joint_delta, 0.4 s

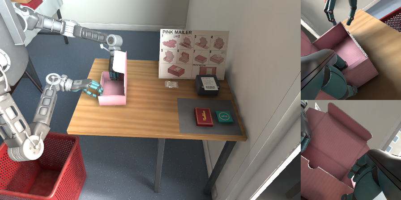R joints 11 31 -70 131 -54 -91 75, 397 -70 75, 61 -10 -78, 77 -12 62, 36, tips 15 21 125, 21 73 125, 4 72 125, -12 73 122. L joints 46 38 -56 92 86 -77 -59, 493 118 24, 0 5 -100, 17 98 5, 6, tips 15 -39 124, 21 -60 124, 4 -60 125, -13 -60 121. Torso joints 296. Base. Camera 489 -960 861, 16 70 -70, 98 -20 2

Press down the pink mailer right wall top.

R492502496481490512521499t500499500m500500500r500500500 L500500500500500500500494t501493498i500503499m500503499r500501500 B500500500
